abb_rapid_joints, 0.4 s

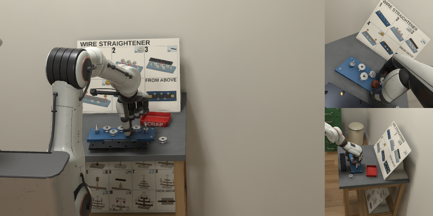R joints 10 13 110 16 26 -38, 670 -52 42, 0 1 -100, 100 6 0, 26, tips 22 34 176, 22 101 178, 9 62 105, -14 57 94, -30 55 85. Torso joints 362. Camera -1057 -428 994, 89 13 -45, 12 -99 -4
MoveAbsJ [10.0,12.6,109.7,15.7,26.4,-38.2], vmax, fine, tool0;
g_MoveTo 26.2;
Set_thumb [21.7,34.0,176.2];
Set_index [21.8,101.3,177.8];
Set_middle [8.6,61.6,105.2];
Set_ring [-13.8,57.1,93.9];
Set_little [-29.7,55.5,84.9];
Set_torso [362.0];

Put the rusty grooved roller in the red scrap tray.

MoveAbsJ [9.9,12.9,110.3,16.8,25.3,-38.8], vmax, fine, tool0;
g_MoveTo 19.0;
Set_thumb [20.8,38.7,176.3];
Set_index [20.9,95.1,177.9];
Set_middle [8.5,61.7,105.4];
Set_ring [-14.0,57.1,93.2];
Set_little [-29.4,55.5,84.9];
